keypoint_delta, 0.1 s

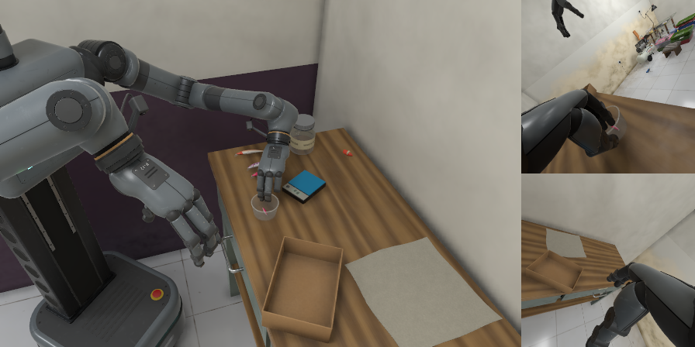R -123 450 386, 0 100 0, 89 0 -46, 96, tips 17 -13 122, 29 106 123, 6 107 125, -18 107 121. L 18 721 745, -4 97 -25, 18 25 95, 16, tips 17 -29 123, 25 -61 125, 6 -63 125, -13 -40 66. Camera 1544, 0 66 75, 100 -1 0

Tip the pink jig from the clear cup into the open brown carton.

R500500500 L500502500498498493501501508t500496500i499506499m500505500r500500500
